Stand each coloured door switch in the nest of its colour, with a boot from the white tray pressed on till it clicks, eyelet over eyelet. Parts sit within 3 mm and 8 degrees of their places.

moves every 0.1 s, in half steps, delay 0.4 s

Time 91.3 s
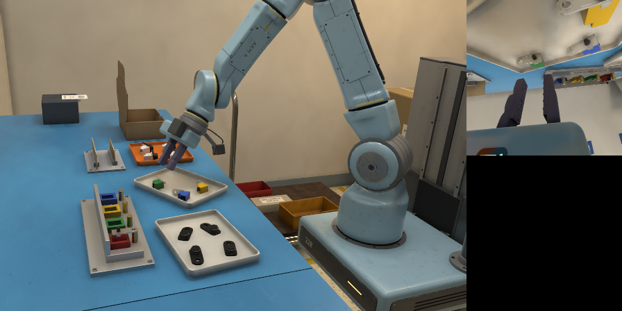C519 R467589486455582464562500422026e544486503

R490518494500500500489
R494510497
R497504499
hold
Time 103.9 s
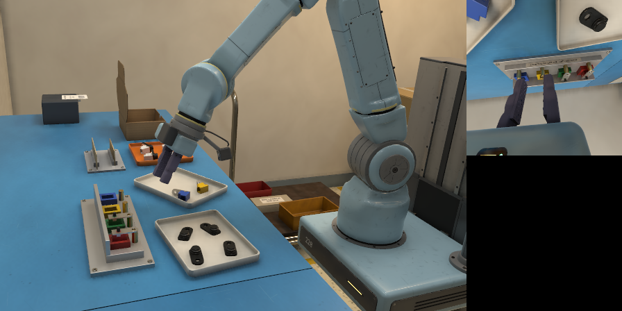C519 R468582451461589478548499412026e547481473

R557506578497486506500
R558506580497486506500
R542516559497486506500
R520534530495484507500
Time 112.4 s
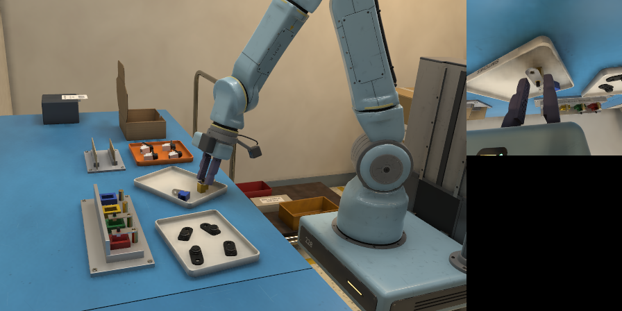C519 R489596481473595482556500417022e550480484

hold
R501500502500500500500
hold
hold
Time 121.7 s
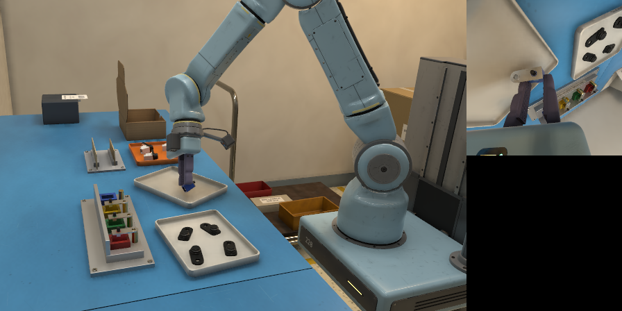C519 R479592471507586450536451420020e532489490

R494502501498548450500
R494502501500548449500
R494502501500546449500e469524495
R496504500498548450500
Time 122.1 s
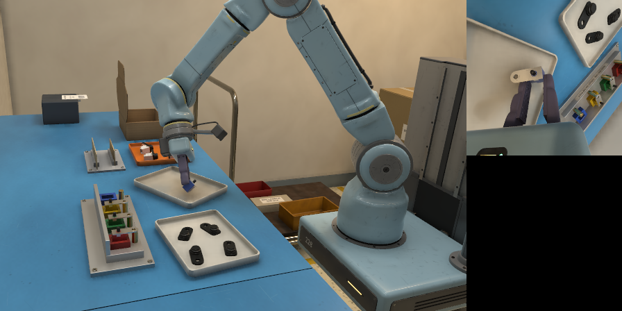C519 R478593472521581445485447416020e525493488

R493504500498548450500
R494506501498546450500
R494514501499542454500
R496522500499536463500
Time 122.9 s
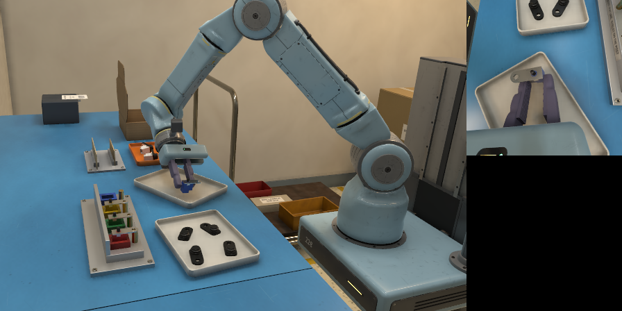C519 R476595473529560425410491458020e512504488

hold
R500504500
R500508500
R500512500
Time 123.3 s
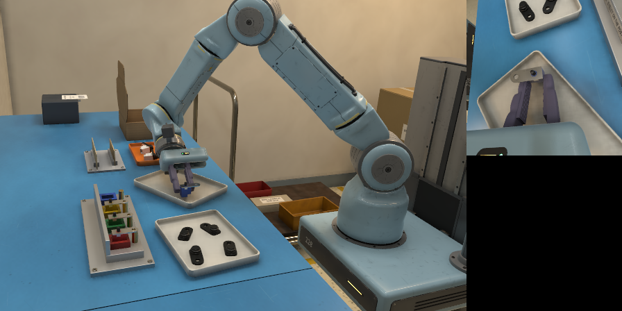C519 R475597472527557423406501467020e510506488

R500512500500500500510
R500506500500500500506
R500502500
hold
hold
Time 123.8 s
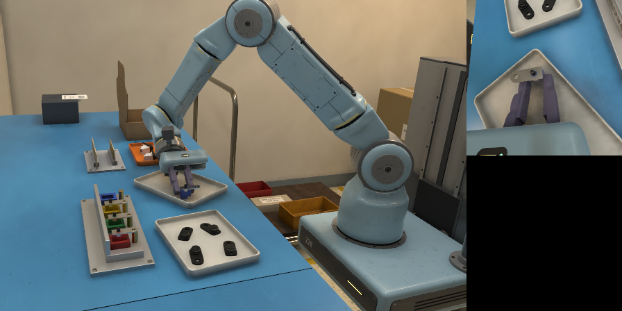C519 R475598472527557423406501467020e509507488

R497500502
R494496506
R491490517
R492484526502498503496
R497474518507484517500
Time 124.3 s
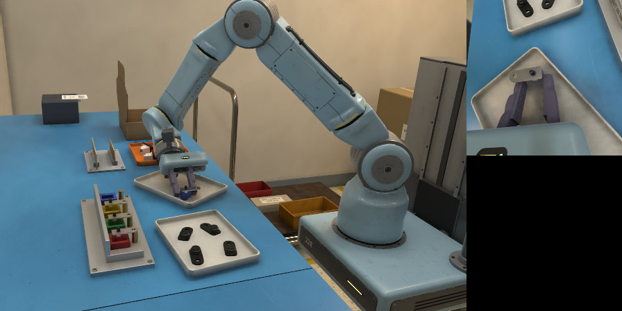C519 R475599472527557423406501467026e509507488

R506468503515466533500
R513474495520458542500
R516484495521456543500
R515490494522454545500
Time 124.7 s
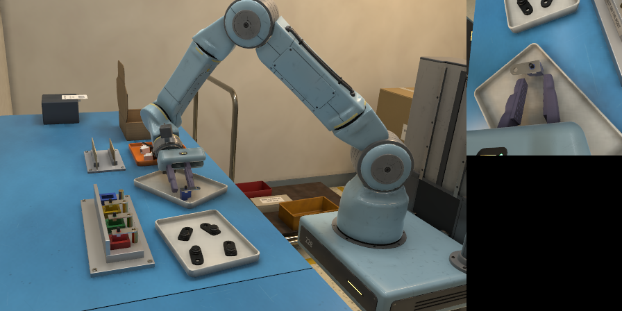C519 R474597476527558423406500467023e509507490

R515490494524454544500
R515490494524454544500
R515490494522454545500
R512490493521456543500
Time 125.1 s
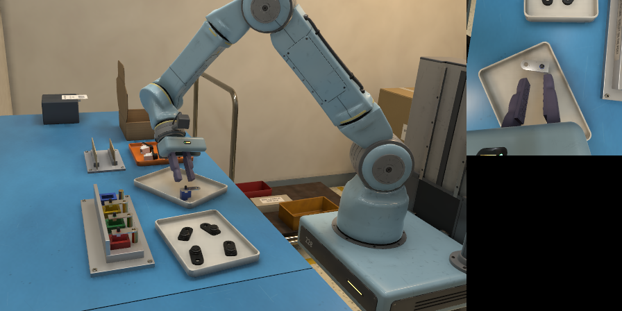C519 R476592476528575440422481440022e518498485

R511490491521456543500
R511490491522454545500
R509490492522454545500
R508492493522456545500
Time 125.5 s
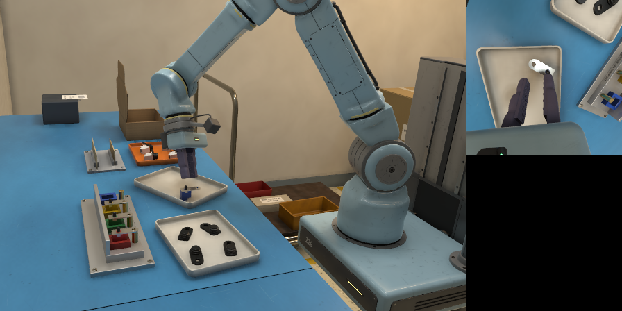C519 R478590475518590460452473416022e531489479

R507498491521456543500
R500512493520462537500
R494524494515472530500
R494520497508484518500
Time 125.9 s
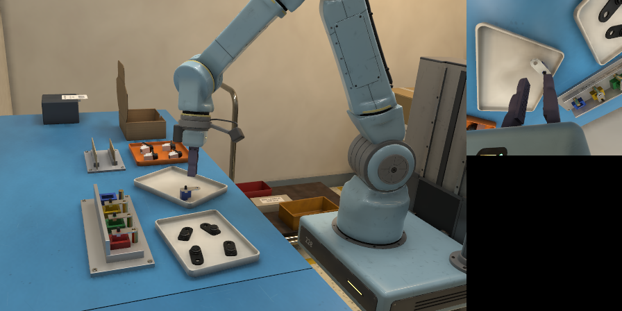C519 R481588473494598480499480402022e544482476

hold
hold
hold
hold
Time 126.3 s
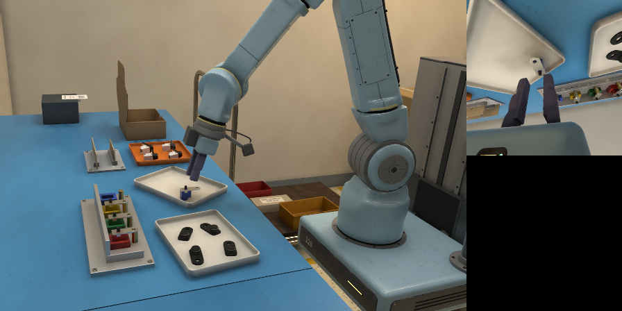C519 R482589471472595488528496404022e551480477

R495516496
R490530492500502500500
R488530495
R493522500
R496514500
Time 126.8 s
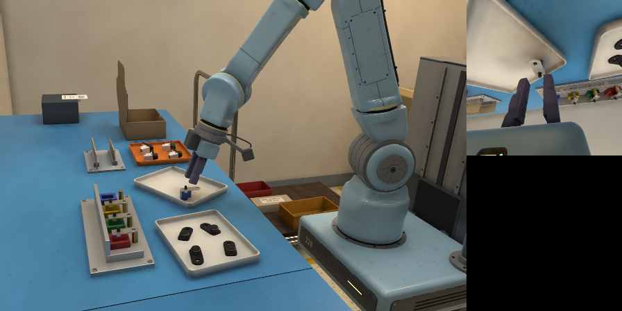C519 R481591471468594489532500405022e550480477

hold
hold
R500498500500500500489
hold
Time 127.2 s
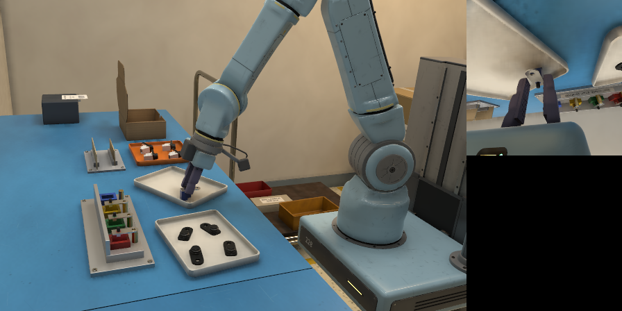C519 R479596470468594489532500405022e544482477

hold
hold
R500500500500500500493
hold
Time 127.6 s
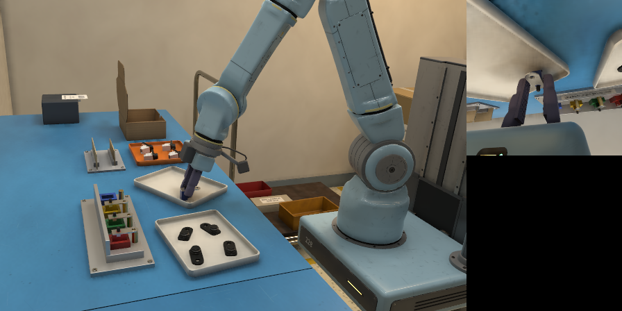C519 R479597470468594489532500405022e543482477

R500498500
R500488500
R497472499
R485456495
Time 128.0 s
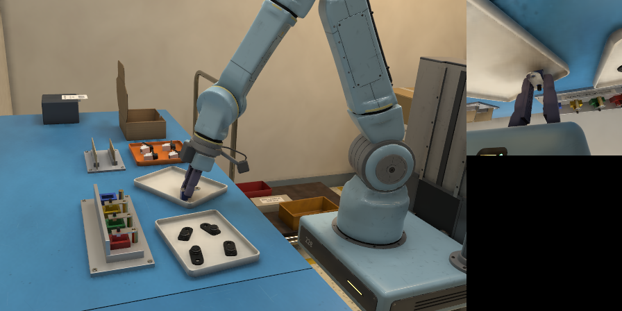C519 R479597470468594489532500405015e543482477

R467448487
R439458475
R415472466
R403480462
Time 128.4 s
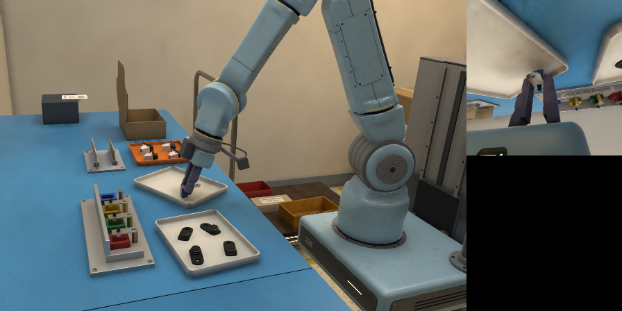C519 R479595470468594489532500405015e546481477

R405482461500498500500
R412486464
R418494467
R439514475
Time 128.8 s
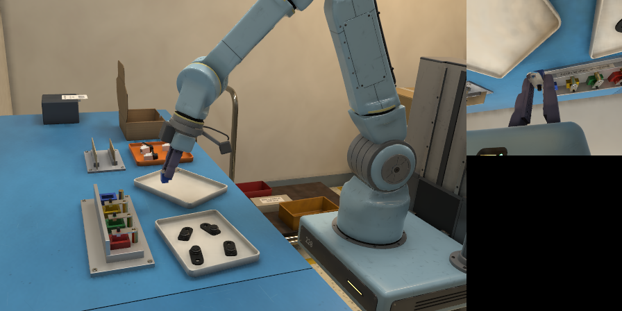C519 R466585465468594489532500405015e544482472

R463532485
R484524496
R497508499
hold
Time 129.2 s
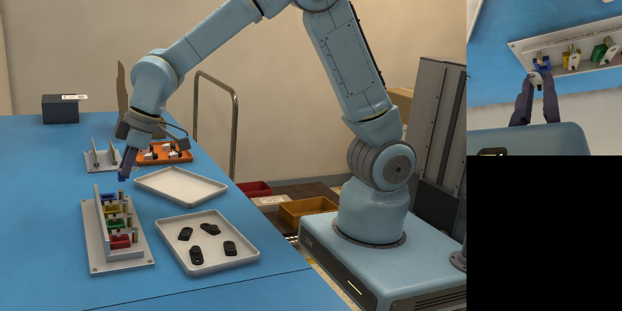C519 R446582457469594489533500405015e531489466

hold
hold
R498502501
R498506501
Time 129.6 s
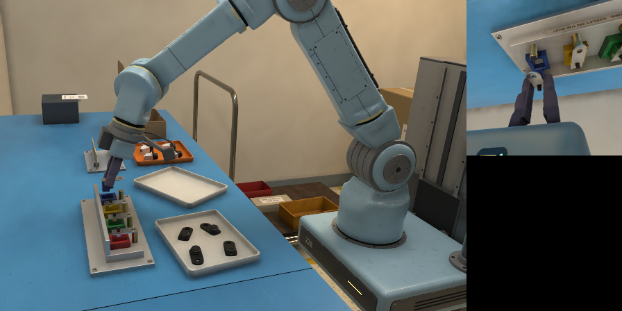C519 R441587455468594489533500405015e526493465

R500508500
R500510500
R500510500
R500510500
R500510500
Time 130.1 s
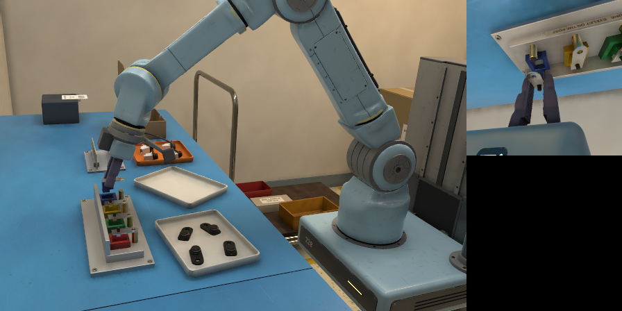C519 R441587455468594489533500405015e526493465

R499510498
R499510498
R500510500
R500510500
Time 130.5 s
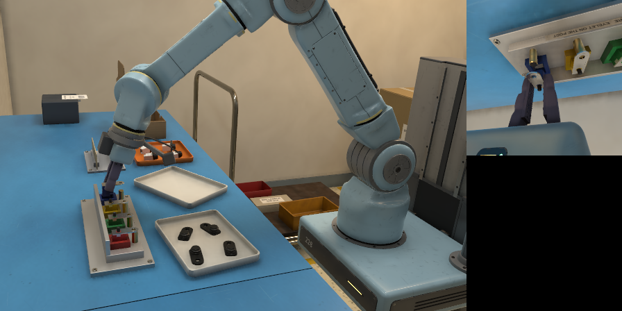C519 R441589455468594489533500405015e525494465

R500510500
hold
hold
R500502500500500500510
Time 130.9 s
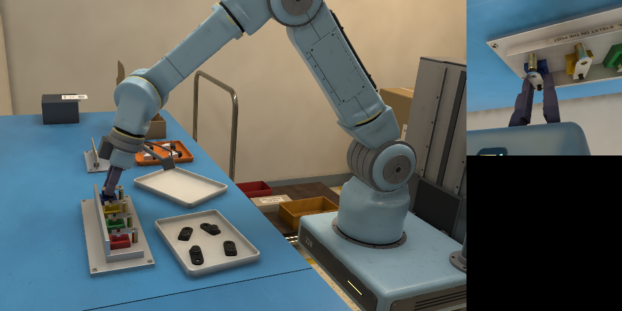C519 R441592455468594489533500405015e523495465

R500502500500500500506
hold
hold
R500496500
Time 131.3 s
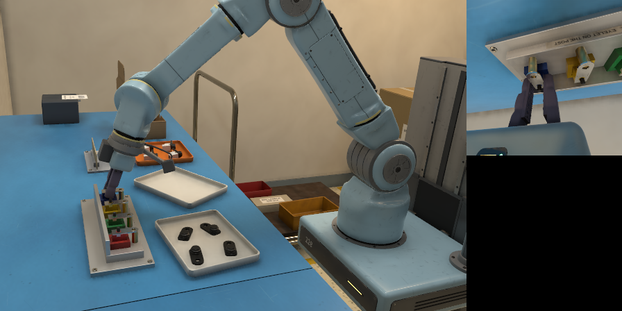C519 R441593455468594489533500405015e523495465

R501486497
R502470496e517490490
R505456497500494500500
R512450493500488500503
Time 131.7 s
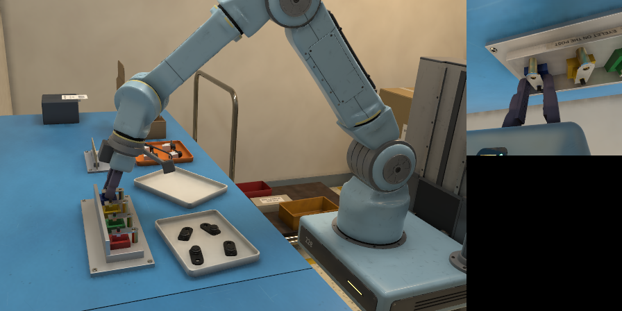C519 R441593455468594489533500405021e523495465

R542466480500480500500
R576492460500474500500
R593506453500472500500
R594512452500472500500
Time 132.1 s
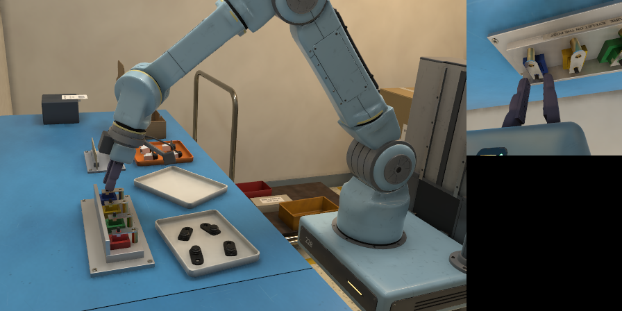C519 R442587454468594489534500406021e526493464

R593514453500474500500
R593514453500474500500
R588516453500474500500
R581520457499474498500
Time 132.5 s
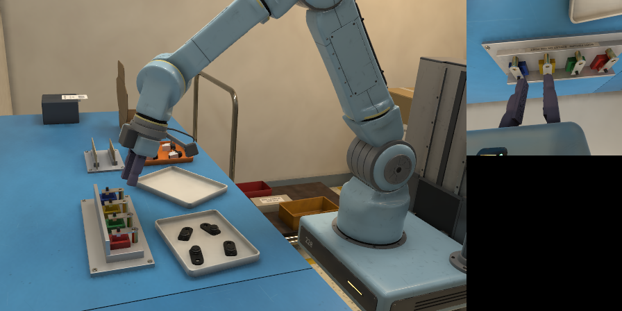C519 R456583447471594483550500414024e536487466

R552530467499476498500
R522540478500480500500
R505528488
R501508497
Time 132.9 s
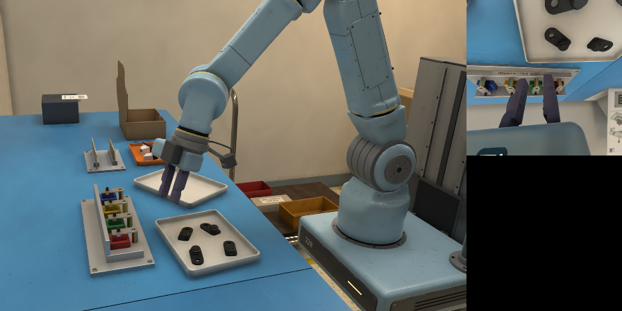C519 R476587436474594478567501425024e546482467

hold
hold
R497514495
R495528491
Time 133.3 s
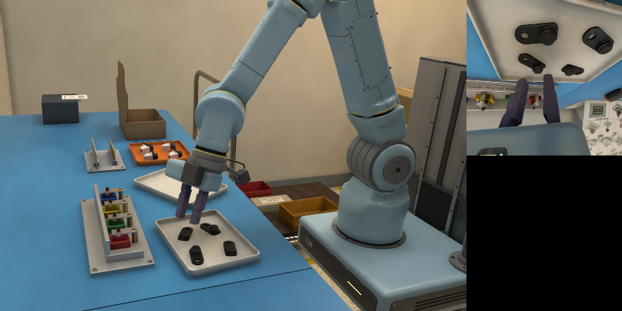C519 R483593431478594474576500435024e544483467

R493530492
R494522497500500500485
R496512498
hold
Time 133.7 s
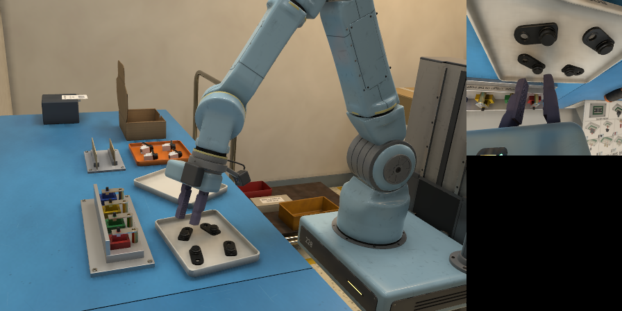C519 R483594431478594474576500435024e543484467

hold
R500498500
R500486500500506500500
R492470502500516500500
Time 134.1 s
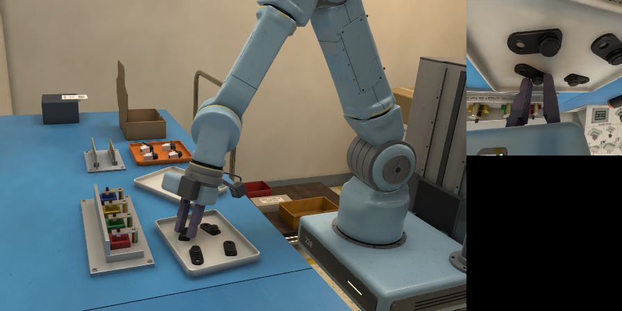C519 R482599430478594474576500435017e538486466

R463456512500538500496
R431452524500558500505
R409458530500568500500
R401466533500572500500
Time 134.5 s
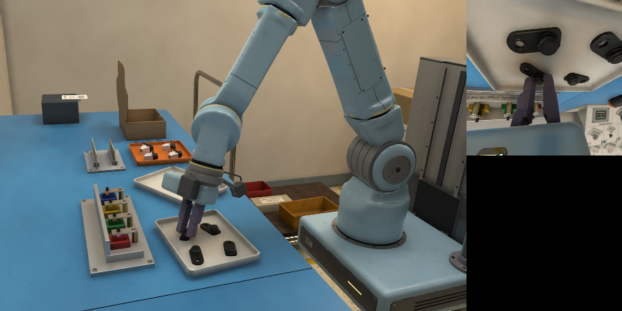C519 R482598430478594474575500434013e539486465

R399468534500574500500
R404472533501572502500
R417492525501566502500
R438512513500554500500
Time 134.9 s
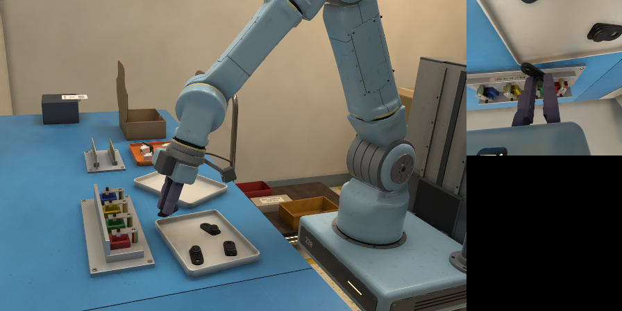C519 R469588434470594485545500411012e543485458

R466514506500532500500
R490506503
hold
hold
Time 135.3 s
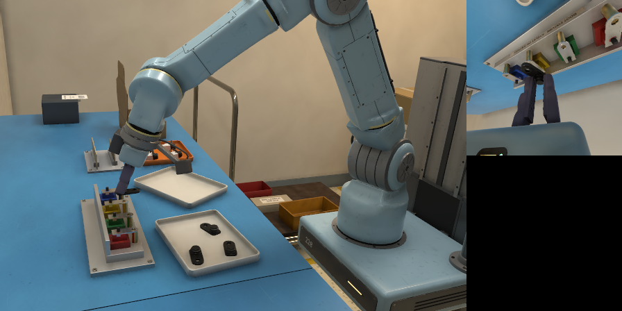C519 R448583441466594503493500400012e536493444

R500508500500502500500
R500514500500504500490
R500518500
R500516500
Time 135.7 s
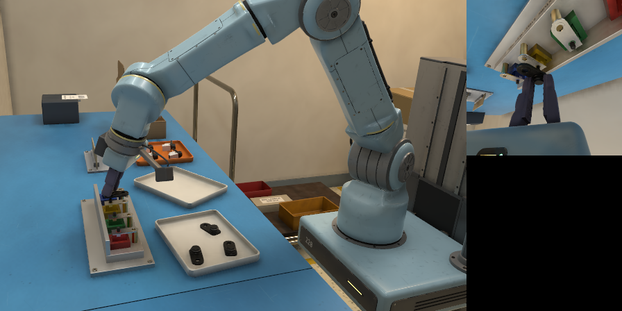C519 R444585442466594508479500402015e533497440

R500516500
R500516500
hold
hold
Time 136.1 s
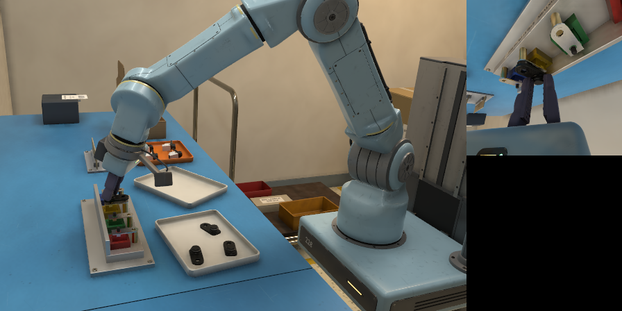C519 R444588442466594508477500403016e532498439

R500508500
R500504500499502498510
R500502500499502498506
R500502500500500500500
hold
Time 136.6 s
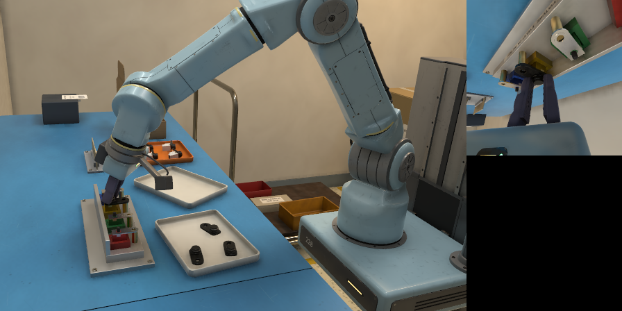C519 R444589441466594508477500403016e532498439

R500498500
R500480500500498500500e508496498
R504460495500492500500
R531458486500470500500
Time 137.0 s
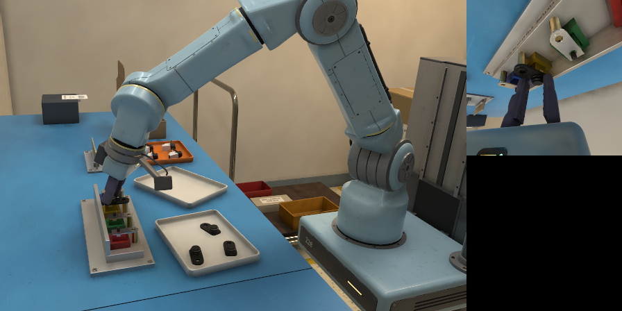C519 R444589441466594508477500403022e532498439

R561472478500448500500
R591490472500436500500
R605508466502432499500
R612514465502434499500
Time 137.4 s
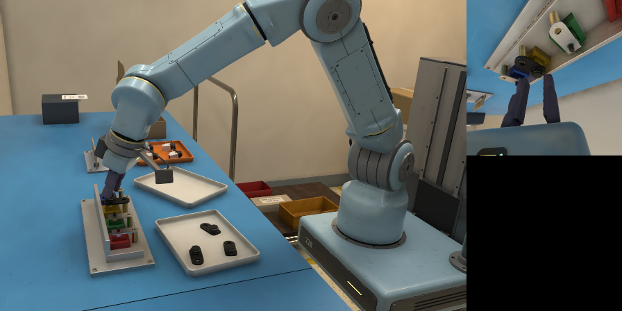C519 R444584441466594507479500402022e534497439

R613514464499434498500
R614514466499432498500
R613516467502432499500
R614518466502432499500
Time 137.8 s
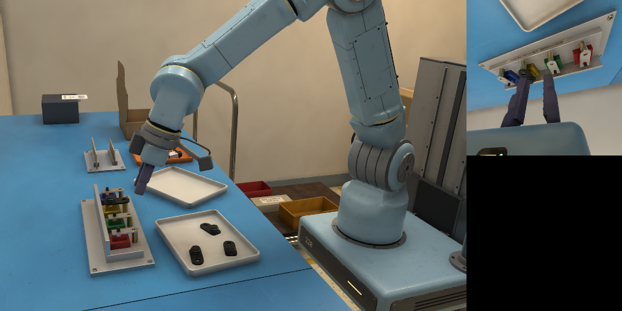C519 R462582435467594492524501403022e545486452

R606520468499436498500
R573532474499446498500
R536542479501460497500
R511532487501478497500
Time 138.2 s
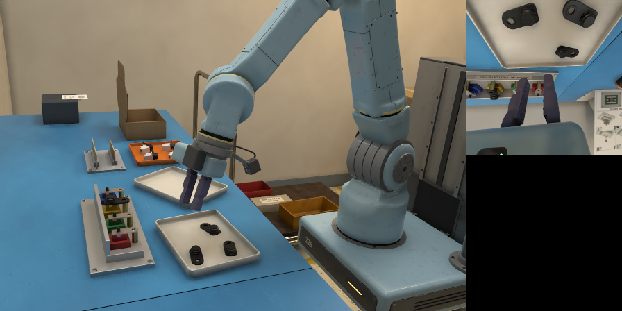C519 R484585428474594479564500423022e554480462

R502510496
hold
hold
R499514494
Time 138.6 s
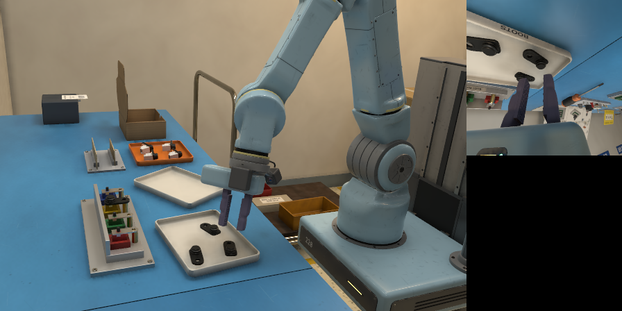C519 R504592421487594470592500460022e554480465

R498528489
R495530491
R496522493500500500487
R498512497
